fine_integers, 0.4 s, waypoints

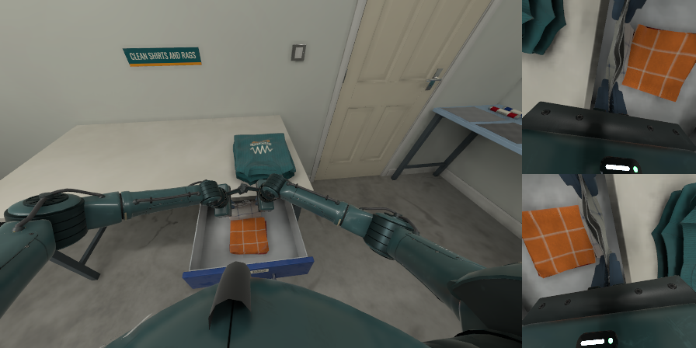R 558 -52 807, 43 21 -88, 90 -1 43, 4. L 554 57 805, 42 -21 -88, -90 1 -43, 4. Base. Head -7 43. Camera 112 -10 1380, 73 -9 -68, -12 -99 0
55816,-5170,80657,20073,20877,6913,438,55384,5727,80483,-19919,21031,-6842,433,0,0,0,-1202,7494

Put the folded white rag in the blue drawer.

50237,-5134,74823,20713,21346,6237,23,49689,5710,74688,-20562,21520,-6107,104,-2,13,0,-1209,7493
